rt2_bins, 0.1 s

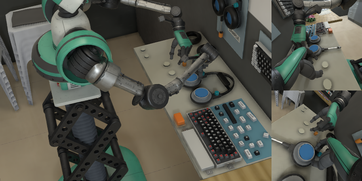R 533 -36 39, 0 -1 -100, 12 99 -1, 37, tips 15 21 124, 23 74 125, 6 74 125, -10 40 65, -22 39 59. L 467 76 62, -39 -15 -91, -31 95 -2, 26, tips 15 -17 125, 15 -74 125, 7 -43 74, -10 -41 66, -22 -39 59. Base. Camera -58 -1369 1249, 16 73 -66, 95 -29 -9

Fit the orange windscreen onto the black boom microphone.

0 128 128 128 128 128 128 177 128 128 128 128 128 128 128 128 128 128 128 128 128 128 128 139 132 126 126 136 135 204 128 130 128 128 128 128 128 128 128 128 128 128 128 128 128 128 128 128
